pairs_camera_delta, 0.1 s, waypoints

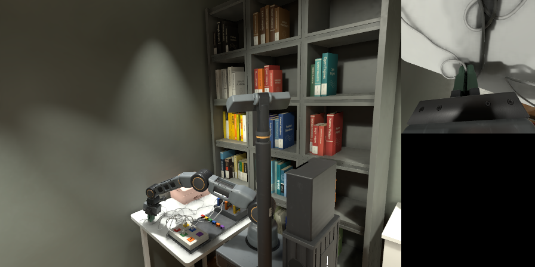R -298 514 1378, -15 95 28, 90 24 -35, 3. Base. Camera 762, -6 -98 -18

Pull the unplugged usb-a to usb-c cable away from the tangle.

position x=+0 y=+5 z=-1 rotation rx=-0.5 ry=+2.1 rz=+0.4 grip=-2 | base forward=+0 left=+0 turn_left=+0.0
